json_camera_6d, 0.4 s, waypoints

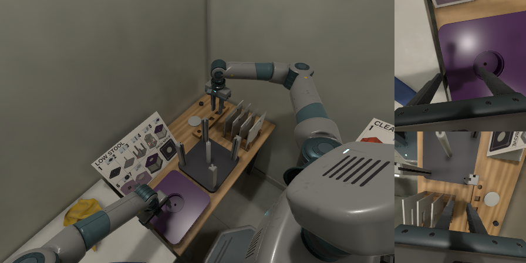R 109 -118 1049, 5 61 79, -77 -48 42, 36. L -173 393 877, 5 62 78, 64 -62 45, 109. Base. Camera 1018, -5 -62 -79
{"right": {"position": [0.109, -0.118, 1.049], "rotation": [-0.638, 0.627, -0.448, -0.768, -0.479, 0.424], "gripper": 0.036}, "left": {"position": [-0.173, 0.393, 0.877], "rotation": [-0.769, -0.476, 0.427, 0.637, -0.625, 0.451], "gripper": 0.109}, "base": [0.000, 0.000, 0.000]}

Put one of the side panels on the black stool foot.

{"right": {"position": [0.210, -0.160, 1.093], "rotation": [-0.638, 0.625, -0.450, -0.768, -0.478, 0.425], "gripper": 0.031}, "left": {"position": [-0.174, 0.393, 0.877], "rotation": [-0.769, -0.476, 0.426, 0.637, -0.625, 0.451], "gripper": 0.109}, "base": [0.000, 0.000, 0.000]}
